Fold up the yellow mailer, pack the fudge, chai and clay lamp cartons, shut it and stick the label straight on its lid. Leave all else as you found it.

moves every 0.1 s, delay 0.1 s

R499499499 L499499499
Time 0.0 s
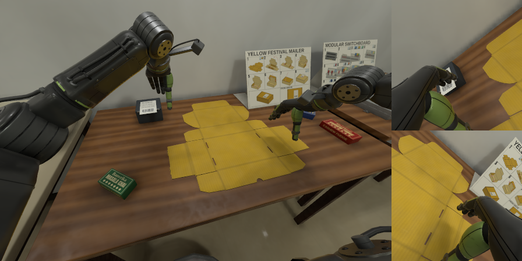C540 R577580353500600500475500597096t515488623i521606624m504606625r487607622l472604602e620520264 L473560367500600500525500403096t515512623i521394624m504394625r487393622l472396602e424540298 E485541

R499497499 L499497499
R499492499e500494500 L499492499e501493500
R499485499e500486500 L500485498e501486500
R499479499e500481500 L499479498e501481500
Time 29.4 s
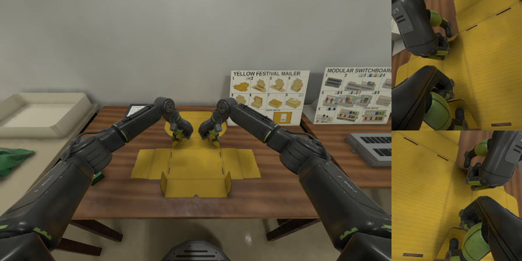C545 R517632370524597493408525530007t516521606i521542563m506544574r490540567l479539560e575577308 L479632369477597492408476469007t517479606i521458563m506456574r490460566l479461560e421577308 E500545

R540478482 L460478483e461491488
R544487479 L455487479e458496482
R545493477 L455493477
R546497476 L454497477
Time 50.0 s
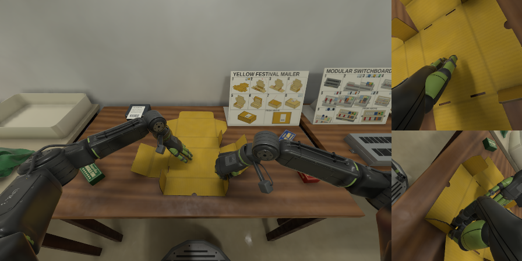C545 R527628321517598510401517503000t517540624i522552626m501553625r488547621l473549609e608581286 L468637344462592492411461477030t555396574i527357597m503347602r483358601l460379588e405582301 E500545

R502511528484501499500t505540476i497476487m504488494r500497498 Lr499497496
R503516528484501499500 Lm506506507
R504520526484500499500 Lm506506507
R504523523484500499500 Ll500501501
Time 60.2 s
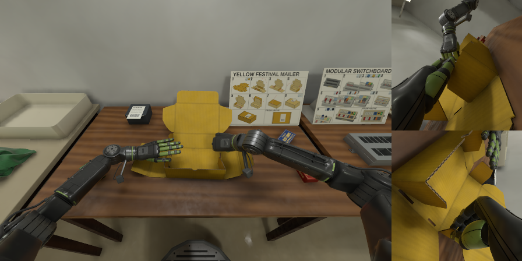C545 R528631355519576562402513514000t511540624i520552624m502552625r488551621l473550609e606586286 L465639348561574530422562505029t551395575i527357597m504346602r483358601l460379588e394606270 E500545

R502529488t510543473m503489494r500495498 Lt505505505
R503532492
R504526498
R504517503 Lt506505506
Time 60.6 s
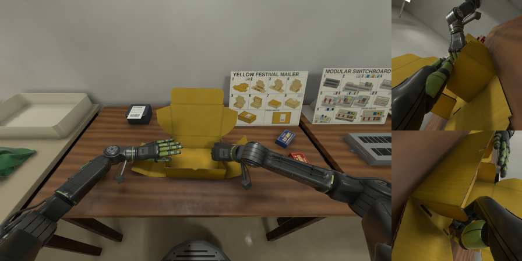C545 R527639351519577561402513514000t513541624i521553625m504552624r487551621l473549609e607590283 L466639348560573531422562505028t549394574i527357597m504346602r483358601l461380588e394606270 E500545

Rt508542474i498479489
Lt506506506
Lt504506506
hold
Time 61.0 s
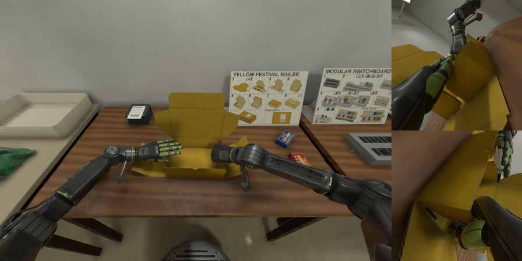C545 R527640351519577561402513514000t514541624i521553625m504552624r487551621l473549609e607590283 L466640348561573531422562505026t547393573i527357597m504346602r483358601l461380588e394606270 E500545

L501515499497500503500t508507507
L501518495489500503500
R505507505499501499500 L501520492484500503500t508506507
L501520491483500503500t507506507
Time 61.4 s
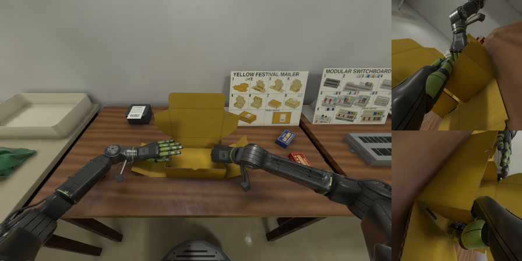C545 R527640350519576562402513514000t514541624i521553625m504552624r487551621l473549609e607590282 L466641345560578518421562495027t548394574i527357597m504346602r483358601l461380588e394605271 E500545

R505507504 L501520490483501503500e501496505
L501520490483501503500t507507506e501497506
L501519492488500503500t507507506l499498497e502500503
Rt506542475r501495498l501500500 L501519495494500503500t508507505
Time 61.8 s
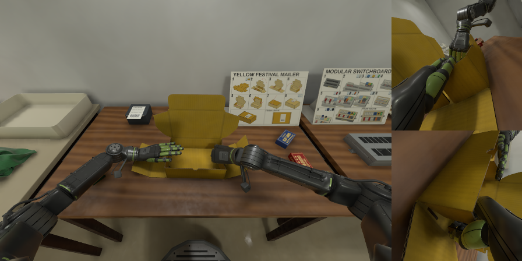C545 R527640350519576562402514513000t514541624i521553625m504552624r487551621l473549609e607591282 L466643342560580500421559482029t549395576i527357597m504346602r483358601l463375583e394603274 E500545

L500518496t507505504
Lt506505504l497504504
Ll496504504
Rt505538479i499481490m500490496l500499499 Lt506504504l496504504
R502502504t502519492i499491496m500495498r500498499l500499500 Lt506504503l495503501
R501498505t500499500i500501500m501500500r500501500l500501500 Lt506503503l495505503
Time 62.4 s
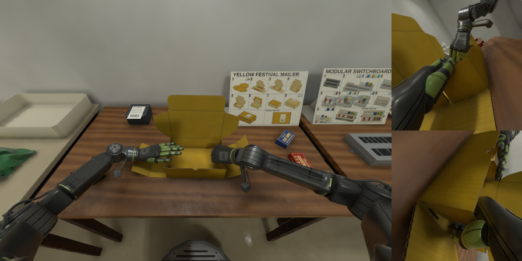C545 R528641350519576562402514513000t513541624i520553625m504552624r488551621l473550609e606591282 L465643342560580500421559482029t550395576i527357597m504346602r483358601l463375584e394603274 E500545

R499494505t500498500i501503500m500502500r500503500l499503500 Lt507505503l494503501
R497493504t500496500i501505500m500505500r500505500l500505500 Lt508506504l495504501
R496493503t500487499i500514500m500514500r500509499l499516501 Lt507506504l496501499
R498493501t501475499i500523501m500525501r500520500l499523501 Lt507506505r500497496l498502501
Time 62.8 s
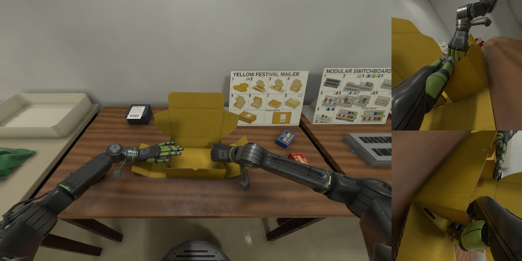C545 R526638351520577561402514514005t514537625i521557625m504556624r487555621l473553609e605590283 L465644341560580499421559482028t551394573i527357597m504346602r483358601l458376582e394603273 E500545

R500481498t501479500i500519501m500520501l499520501 Lr499497496l499502502
R500462495t501488500r500512501l500512500 Lt508506506r499498496l500503503
R503452492496500502500r500509500l501509499 Lt507506506r499498496l500503504
R507453491490499504500e512469506 Lt505505506r499498495l500503504
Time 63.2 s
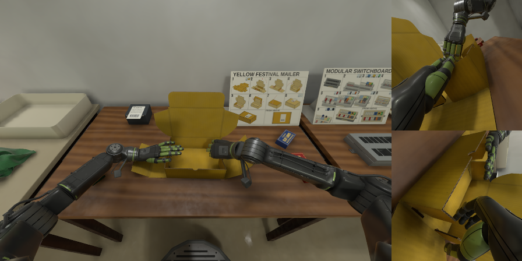C545 R526627349519577560402513514048t515515624i521578626m504578625r487574621l472576610e608584284 L465644341560580499421559481028t552395573i527357597m504346602r483357600l458377581e394603273 E500545

R511461491484499506500r500504500 Lt503505506l500503505
R514470491479498509500l500501500 Lt502504506r499499496l501503505
R516476491476498510500 Lt501504506r500499500
R516477492476498510500 Lr500500502l500504506
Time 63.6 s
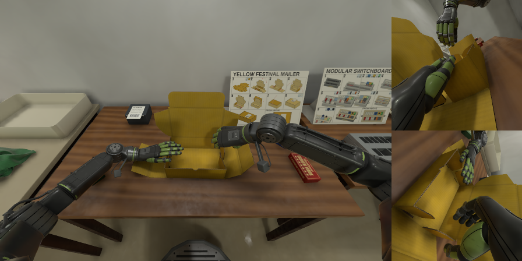C545 R531612344509592539401506509049t515515624i521578626m504578625r487579621l473581609e613573284 L465644341560580499421559481028t552395574i527357597m504346602r482355595l459376582e394603273 E500545

R518478493477498511500
R522480493478498513500 Lt502504505
R533487493484498515500 Lt502504505
R546496495491498518500 Ll499505506
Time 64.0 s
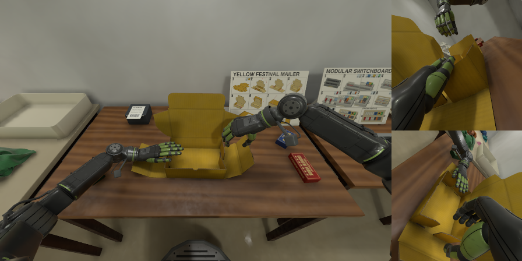C545 R540603339491599507401490506049t515515624i521578626m504578625r487579621l473581609e617571280 L465644341560580499421559482028t550394574i527357597m504346602r482355597l460375583e394603273 E500545

R553505498496499519500
R553511500499500520500 Lt502504505l499505507
R545523503501500519500 Ll499506507
R536535506501500519500 Ll499507508
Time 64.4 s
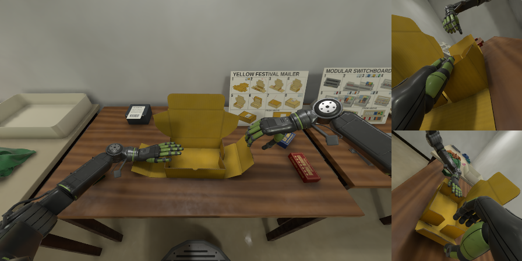C545 R561605338462593503408462506049t515515624i521578626m504578625r487579621l473581609e622574268 L465644341560580500421559482028t549394574i527357597m504346602r482355597l461375583e393603273 E500545

R518545507501499516500e490524502
R501549505501500511500e487525507
R493536502500500505500e490518505 Lt503503504
R495516501 Ll497506506
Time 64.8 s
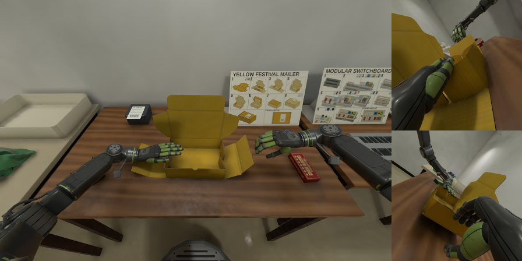C545 R567622340444583504417444506049t515515624i521578626m504578625r487579621l473581609e619582268 L465644341560580500421559482028t548394575i527357597m504346602r482355597l461377585e393603273 E500545

hold
R499499501500500500500
Lt504504504l496505504
R498500501
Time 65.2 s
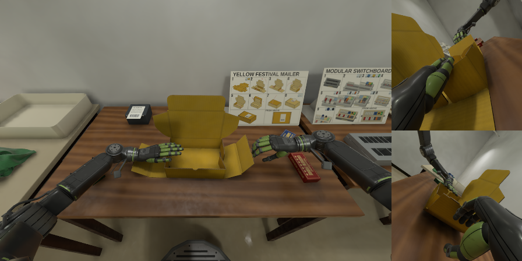C545 R566626340443582504418442506049t515515624i521578626m504578625r487579621l473581609e618584269 L465643341560580500421559483028t548394575i527357597m504346602r482355597l461378586e393603273 E500545

R492505505
R483510509500499499500 Ll497505505
R476506510
R475497507 Lt504503504
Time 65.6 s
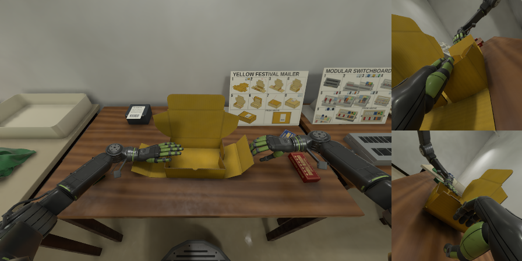C545 R563628342443582504418443505049t515515624i521578626m504578625r487579621l473581609e616586271 L465644341560580500421559482028t548394574i527357597m504346602r482355597l460378586e393603273 E500545

R476490503 Ll498505505
R477487501 Lt503503503
R477487501
R476489501e499496505 Lt503504504
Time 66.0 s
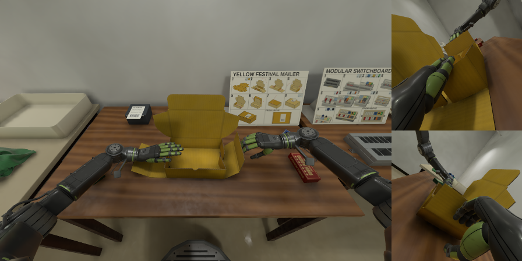C545 R551624343443582504418443505048t515515624i521578626m504578625r487579621l473581609e614587273 L465644341560580500421559483027t549394574i527357597m504346602r482355597l460378585e393603273 E500545

R475491502500500499500m500501500 Lt503504504
R474492502500500497500
R473496501500500497500
R473500501500500497500 Lt503503505
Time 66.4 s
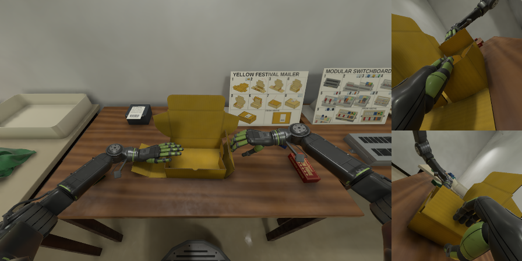C545 R540621344446584504416446505048t515515624i521577626m504579625r487579621l473581609e613586276 L465644341560580500421559482027t547394573i527357597m504346602r482355597l460378585e394603273 E500545

R474503501
R474505501500500498500i500502499
R477508502500500497500
R480510503502500496500 Lt503504505
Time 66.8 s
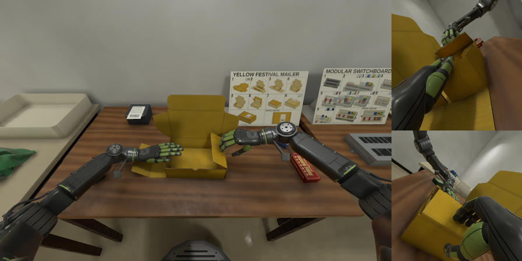C545 R531622344448585504415448505048t515515624i521577625m504579625r487579621l473581609e610588279 L465644341560580500421559483027t549394574i527357597m504346602r482355597l460378585e394603273 E500545

R485511502506501493500 Lt504505505
R492510500511502490500i500499500e505494499 Ll499505505
R496508499514502489500i500499501e509491497 Lt505505505
R497508498515501490500e508492496 Lt504504505
